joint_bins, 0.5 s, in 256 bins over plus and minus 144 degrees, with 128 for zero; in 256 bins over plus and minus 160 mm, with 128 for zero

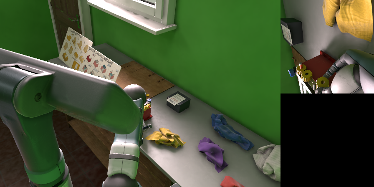R joints 40 63 108 -62 157, 552 -413 965, 87 -42 27, 5 -45 -89, 13, tips 16 27 125, 15 65 126, 7 44 67. Torso joints 747. Base. Camera -289 180 1890, 66 -46 -59, -56 -83 2

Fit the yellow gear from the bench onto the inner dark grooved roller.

129 130 125 125 126 0 128 128 128 128 128 128 128 128 128 128 128 128 128
